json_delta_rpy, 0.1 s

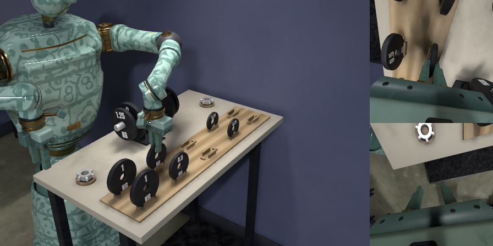R 450 -266 134, -1 0 -100, 99 15 -1, 44. L 564 76 81, 0 -1 -100, -99 -15 0, 11. Base. Camera 1492 -661 809, -64 60 -48, 69 72 -2

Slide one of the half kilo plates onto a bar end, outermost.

{"left": {"position": {"x": -0.7, "y": -0.4, "z": 9.3}, "rotation": {"roll": 0.0, "pitch": 0.1, "yaw": 0.5}, "grip": 0.00}}
